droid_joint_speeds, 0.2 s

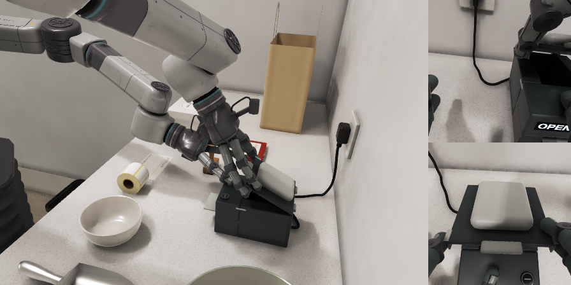R joints -33 135 23 95 -95 57 -10, 618 -448 134, 41 -41 -81, -65 -76 6, 104, tips 0 -63 146, 12 52 148, -12 64 146. L joints 93 -17 -105 54 -161 24 -1, 646 -358 88, 66 -69 -30, -71 -70 7, 126, tips 0 77 145, 12 -74 147, -12 -74 147. Torso joints 271. Camera 282 -865 474, 45 76 -47, 87 -49 4

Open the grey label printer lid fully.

[0.06, -0.11, 0.17, 0.07, -0.41, 0.20, 0.15, 0.29, 0.000, -0.033, -0.003, 0.000, 0.015, -0.002, 0.000, 0.023, -0.001, 0.04, 0.00, 0.00, 0.01, 0.05, 0.00, -0.02, 0.06, 0.000, -0.006, 0.003, 0.000, 0.000, 0.000, 0.000, 0.000, 0.000, -0.005]
